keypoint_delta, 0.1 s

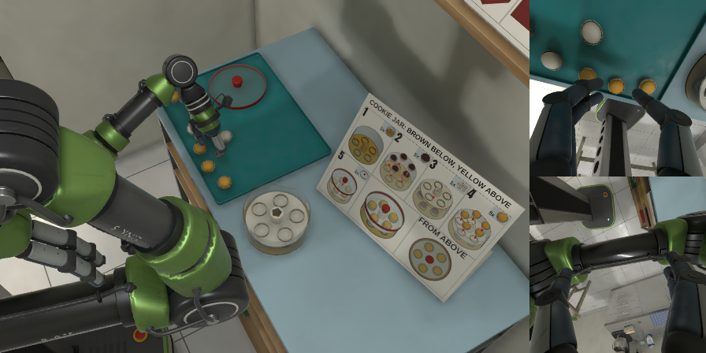R -266 541 222, 0 100 0, 99 0 17, 126, tips 0 -75 146, 12 74 147, -12 74 147. L -156 1122 821, 4 100 3, 63 0 -78, 39, tips 0 29 146, 12 -28 147, -12 -28 147. Base. Camera 2037, -1 84 54, 100 2 0

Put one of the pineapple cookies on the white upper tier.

R500500501500500499500500499 L467520537498500495501499508t500501500i500500500m500500500 B500500500
